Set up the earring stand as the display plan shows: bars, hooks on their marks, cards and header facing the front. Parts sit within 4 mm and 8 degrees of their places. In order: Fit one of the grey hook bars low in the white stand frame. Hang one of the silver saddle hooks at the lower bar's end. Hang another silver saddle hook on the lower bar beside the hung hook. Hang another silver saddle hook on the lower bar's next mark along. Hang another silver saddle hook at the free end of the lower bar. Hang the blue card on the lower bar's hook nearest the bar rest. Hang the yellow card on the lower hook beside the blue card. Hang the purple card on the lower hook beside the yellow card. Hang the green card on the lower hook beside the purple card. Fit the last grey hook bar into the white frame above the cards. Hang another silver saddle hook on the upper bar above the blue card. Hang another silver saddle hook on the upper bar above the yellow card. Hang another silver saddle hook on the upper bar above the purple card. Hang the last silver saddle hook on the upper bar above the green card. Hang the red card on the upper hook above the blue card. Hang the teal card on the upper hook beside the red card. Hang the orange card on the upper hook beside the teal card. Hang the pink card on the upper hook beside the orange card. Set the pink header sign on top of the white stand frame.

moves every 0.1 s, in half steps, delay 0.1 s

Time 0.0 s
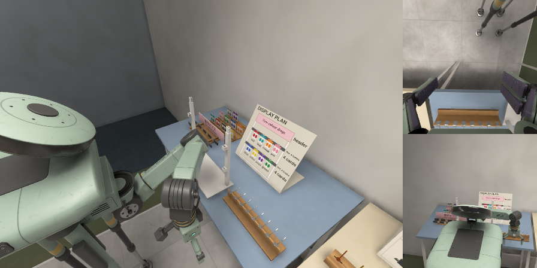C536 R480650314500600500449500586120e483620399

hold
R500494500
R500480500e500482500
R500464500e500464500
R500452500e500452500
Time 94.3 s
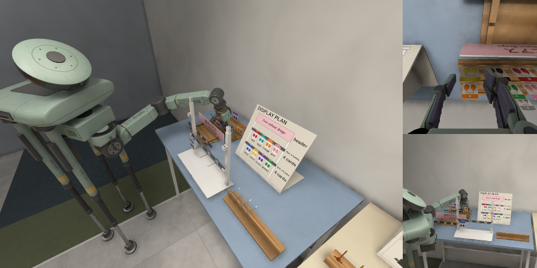C536 R529661482528595516450500587058e428624497

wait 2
R502510502
R506522503e502518502
R509536505e504526503
R513544506500500498500
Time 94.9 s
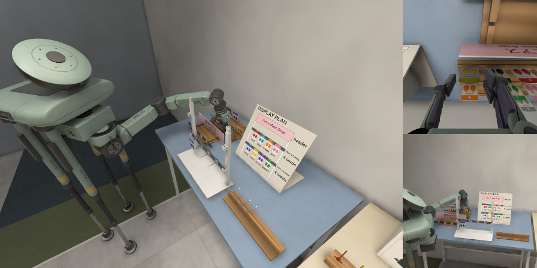C536 R530664482528595516450500587058e428627497

R513540508
R509530507
R504514503
hold
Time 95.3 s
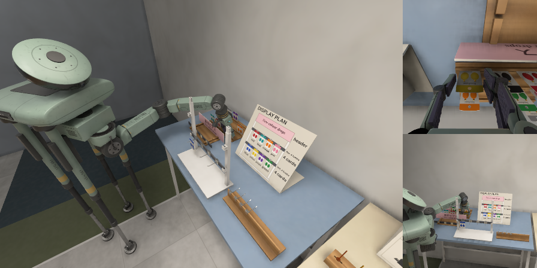C536 R532671484529594516450500587058e429630497

R500500500
R500500500500500500487
hold
R500500500
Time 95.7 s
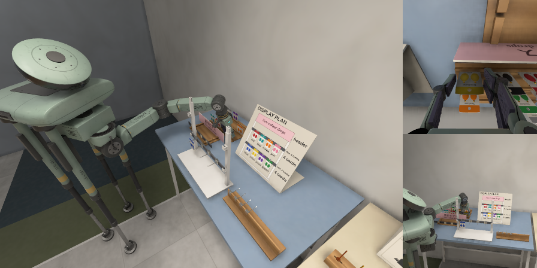C536 R532671483529594516450500587054e429630497

hold
hold
hold
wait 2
R500488500
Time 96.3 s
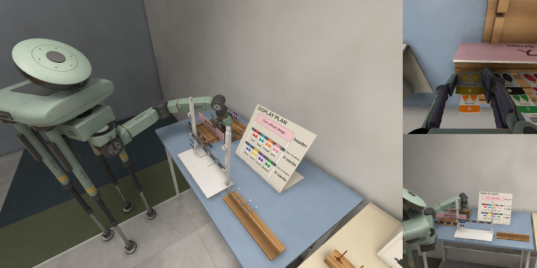C536 R532671484529594516450500587051e429630497

R498470500
R496444497
R494426497
R482422499500502502500
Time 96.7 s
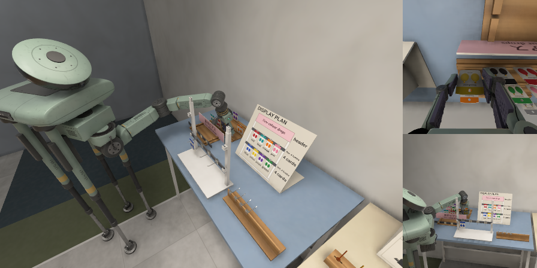C536 R531664483529594516450501587051e429627497

R465426503496502501500
R436438507494502501500
R412450510492504503500
R394468509492506503500
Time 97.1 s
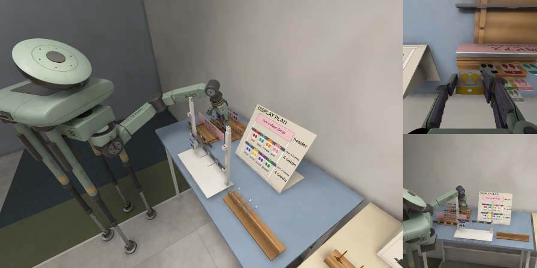C536 R522650484529595513451503587051e424620499

R390482507491506505500e418508555
R385496502493504505500e416520553
R385502498495504505500e415514545
R386512492497504506500e404490537
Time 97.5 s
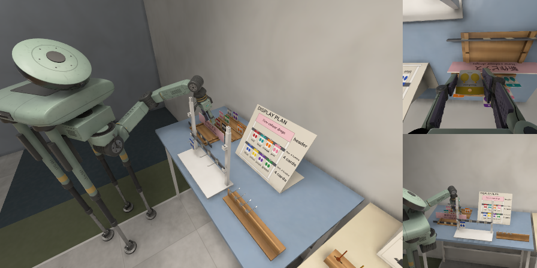C536 R497646485528596508455506589051e402622512

R387516486e405484529
R390522476499502506500e414496524
R394526467501502506500
R402530452503502507500
